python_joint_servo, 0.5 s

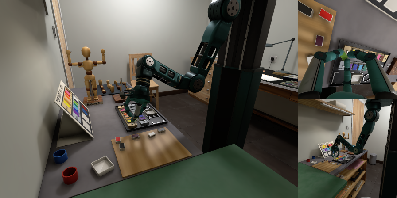R joints 15 15 106 29 -99 101, 507 -92 871, 21 -27 -94, -39 -91 17, 18, tips 0 -21 152, 8 5 148, -19 11 153. Torso joints 685. Base. Camera 795 501 1215, -50 -78 -37, -84 54 -1
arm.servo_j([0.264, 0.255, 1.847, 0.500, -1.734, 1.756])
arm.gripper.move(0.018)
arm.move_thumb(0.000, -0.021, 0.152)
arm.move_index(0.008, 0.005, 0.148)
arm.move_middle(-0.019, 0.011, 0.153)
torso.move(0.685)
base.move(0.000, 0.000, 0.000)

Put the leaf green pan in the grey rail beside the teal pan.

arm.servo_j([0.492, 0.175, 1.944, 0.355, -1.631, 2.014])
arm.gripper.move(0.003)
arm.move_thumb(0.000, -0.012, 0.149)
arm.move_index(0.008, 0.005, 0.147)
arm.move_middle(-0.008, 0.004, 0.148)
